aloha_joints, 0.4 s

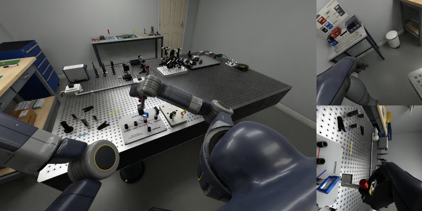R joints 56 71 -72 104 37 -74 -8, 581 -287 196, 36 -52 -77, 82 57 0, 13, tips 16 27 124, 15 65 125, 7 45 63, -10 43 56, -22 42 51. L joints -41 82 36 99 -104 -113 22, 424 254 334, 5 -6 -100, -11 -99 5, 96, tips 15 12 123, 21 -106 124, 4 -106 125, -13 -107 122, -28 -104 102. Torso joints 649. Base. Head -36 42. Camera 101 -52 607, 60 -44 -67, -59 -80 0
[-0.720, 1.432, 0.625, 1.724, -1.818, -1.965, 0.380, 1.00, 0.015, 0.012, 0.123, 0.021, -0.106, 0.124, 0.004, -0.106, 0.125, -0.013, -0.107, 0.122, -0.028, -0.104, 0.102, 0.969, 1.237, -1.263, 1.810, 0.646, -1.295, -0.134, 0.13, 0.016, 0.027, 0.124, 0.015, 0.065, 0.125, 0.007, 0.045, 0.063, -0.010, 0.043, 0.056, -0.022, 0.042, 0.051, 0.649, 0.000, 0.000, 0.000, -0.636, 0.732]

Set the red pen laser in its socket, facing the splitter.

[-0.722, 1.429, 0.625, 1.728, -1.818, -1.965, 0.380, 1.00, 0.015, 0.012, 0.123, 0.021, -0.106, 0.124, 0.004, -0.106, 0.125, -0.013, -0.107, 0.122, -0.028, -0.104, 0.102, 0.494, 1.319, -1.301, 1.607, 0.379, -1.797, 0.463, 0.00, 0.017, 0.043, 0.119, 0.017, 0.050, 0.120, 0.007, 0.044, 0.063, -0.010, 0.043, 0.056, -0.021, 0.042, 0.051, 0.650, 0.000, 0.000, 0.000, -0.636, 0.732]
